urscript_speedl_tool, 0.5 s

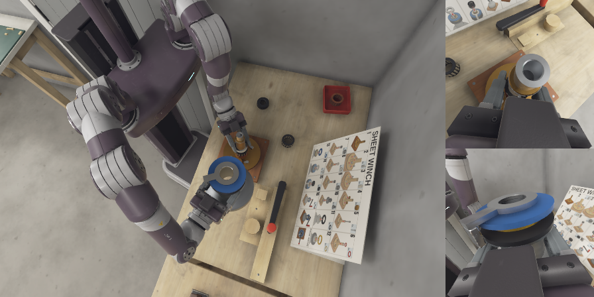R -59 714 192, 56 8 82, 83 -1 -56, 74. L -26 901 372, 32 71 -63, -89 0 -45, 48. Base. Camera 1033, -10 92 37, 99 11 0

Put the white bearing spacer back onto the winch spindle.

speedl(in_tool([0.000, 0.000, 0.000, 0.00, 0.00, 0.00]), a=5) # right
rq_move(79) # right
speedl(in_tool([-0.017, 0.001, 0.018, 0.00, 0.01, 0.00]), a=5) # left
rq_move(152) # left
set_base([0.000, 0.000, 0.000])
